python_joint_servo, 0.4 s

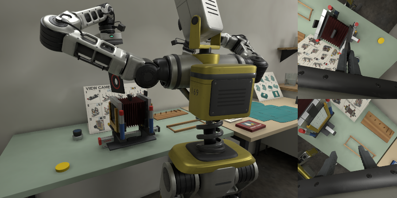R joints 114 28 -75 125 -79 89 35, 320 -20 364, 32 22 -92, 88 -44 19, 54. L joints 10 113 27 114 -45 108 -113, 267 329 425, -2 -11 -99, -50 86 -9, 5. Torso joints 438. Base. Camera -550 344 450, 95 -21 -24, -22 -98 -1
right.servo_j([1.981, 0.497, -1.309, 2.186, -1.371, 1.551, 0.619])
right.gripper.move(0.054)
left.servo_j([0.171, 1.969, 0.479, 1.997, -0.792, 1.887, -1.964])
left.gripper.move(0.005)
torso.move(0.438)
base.move(0.000, 0.000, 0.000)

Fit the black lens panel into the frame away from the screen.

right.servo_j([2.022, 0.606, -1.354, 2.214, -1.292, 1.583, 1.164])
left.servo_j([0.204, 1.983, 0.315, 2.092, -0.941, 1.788, -2.285])
left.gripper.move(0.000)
